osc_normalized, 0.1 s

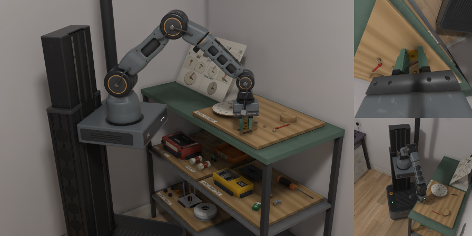R 549 73 62, 3 0 -100, -96 -28 -3, 22. Base. Camera 793 -1488 765, -30 87 -39, 95 31 -4

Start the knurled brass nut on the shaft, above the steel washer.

[-0.055, 0.123, 0.058, -0.011, -0.001, 0.247, 1.00, 0.000, 0.000, 0.000]
